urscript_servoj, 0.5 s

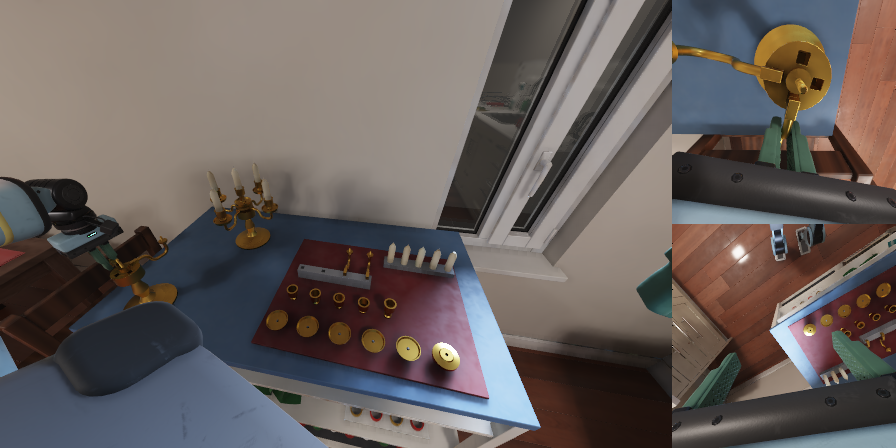R joints 138 34 -67 109 127 -115 88, 335 -146 480, 0 0 -100, 0 100 0, 110. L joints 93 104 -87 70 99 -78 63, 225 781 148, -1 1 -100, -99 -14 1, 9. Torso joints 452. Base. Head 30 36. Camera 162 44 591, 70 40 -59, 50 -87 0
servoj([2.4148, 0.6000, -1.1766, 1.9087, 2.2169, -2.0039, 1.5397]) # right
rq_move(0) # right
servoj([1.6255, 1.8218, -1.5236, 1.2250, 1.7204, -1.3604, 1.0979]) # left
rq_move(235) # left
set_torso([0.452])
set_base([0.000, 0.000, 0.0000])
set_head([0.5251, 0.6352])

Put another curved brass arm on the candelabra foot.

servoj([1.6178, 1.8148, -1.5496, 1.2205, 1.7335, -1.3286, 1.0956]) # left
rq_move(255) # left
